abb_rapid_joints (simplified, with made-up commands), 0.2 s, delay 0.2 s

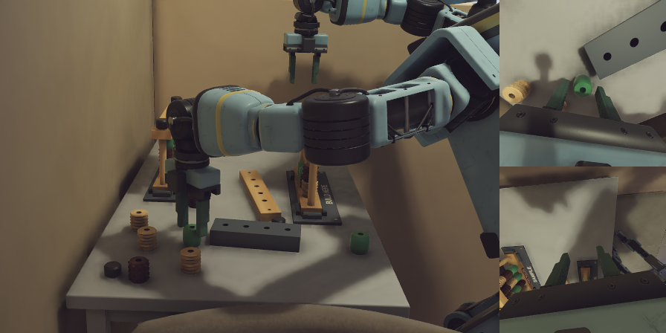R joints 138 3 -100 55 -70 93 -89, 605 -20 221, 0 1 -100, -65 -76 -1, 50. L joints -19 88 41 97 88 -83 -91, 398 583 40, 0 0 -100, -99 12 0, 50. Torso joints 368. Base. Camera -374 1301 504, 63 -71 -31, -74 -67 3
T_ROB_R: MoveAbsJ [138.3,3.1,-99.8,54.8,-69.9,93.3,-89.0], v10, fine, tool0;
T_ROB_R: g_MoveTo 50.4;
T_ROB_L: MoveAbsJ [-18.9,88.2,41.4,97.2,87.8,-83.0,-90.6], v10, fine, tool0;
T_ROB_L: g_MoveTo 49.6;
Set_torso [367.7];
Set_base [0.0,0.0,0.0];

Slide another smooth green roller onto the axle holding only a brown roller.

T_ROB_L: g_MoveTo 22.6;
Set_base [0.0,-0.3,0.0];
